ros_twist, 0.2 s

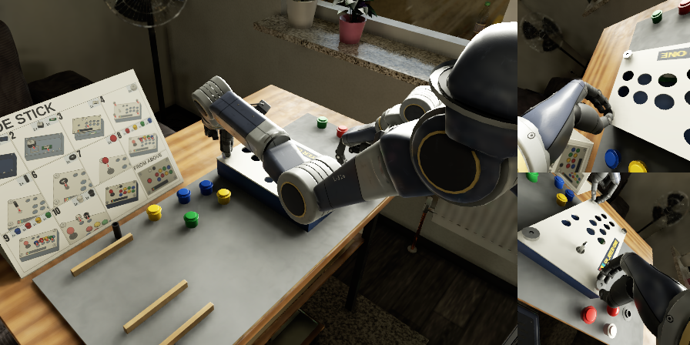R 356 -131 80, 0 -1 -100, 100 7 0, 13, tips 7 34 123, 24 62 125, 6 63 125, -10 40 60, -21 39 54. L 624 31 85, 0 0 -100, -70 71 0, 7, tips 19 -35 123, 24 -57 125, 5 -58 125, -10 -40 60, -21 -40 54. Base. Camera -35 630 715, 53 -58 -62, -73 -68 2

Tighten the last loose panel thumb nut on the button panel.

right_twist: {linear: {x: -0.001, y: -0.003, z: -0.005}, angular: {x: -0.01, y: 0.00, z: -1.42}}
right_gripper: {position: 0.000}
right_thumb: {thumb_x: 0.016, thumb_y: -0.017, thumb_z: 0.008}
right_index: {index_x: 0.000, index_y: 0.000, index_z: 0.000}
right_middle: {middle_x: 0.000, middle_y: 0.000, middle_z: 0.000}
right_ring: {ring_x: 0.000, ring_y: 0.002, ring_z: -0.007}
right_little: {little_x: -0.001, little_y: 0.002, little_z: -0.007}
left_twist: {linear: {x: -0.002, y: -0.002, z: 0.007}, angular: {x: 0.02, y: -0.03, z: -1.41}}
left_gripper: {position: 0.000}
left_thumb: {thumb_x: 0.002, thumb_y: 0.016, thumb_z: 0.008}
left_index: {index_x: 0.000, index_y: -0.005, index_z: 0.000}
left_middle: {middle_x: 0.000, middle_y: 0.000, middle_z: 0.000}
left_ring: {ring_x: 0.000, ring_y: -0.002, ring_z: -0.007}
left_little: {little_x: -0.002, little_y: -0.005, little_z: -0.006}
cmd_vel: {linear: {x: 0.000, y: 0.000}, angular: {z: 0.00}}
